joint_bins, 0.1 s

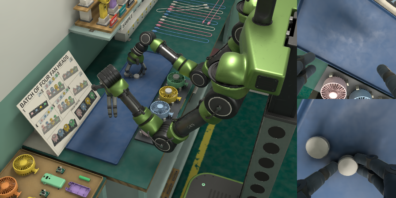R joints 14 24 87 31 -86 131, 640 -298 21, -1 0 -100, -76 -65 1, 28, tips 0 -22 145, 12 21 146, -12 24 147. L joints -7 28 109 35 -109 141, 581 103 167, 0 0 -100, 42 -91 -1, 103, tips 0 61 146, 12 -59 146, -12 -59 147. Torso joints 544. Base. Camera -18 1197 1348, 27 -68 -68, -93 -37 0

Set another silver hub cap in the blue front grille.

128 128 130 128 126 130 26 128 128 128 128 128 128 128 128 128 128 128 128 128 128 128 208 128 128 128 128 128 128 128 128 128 128 128 128 128
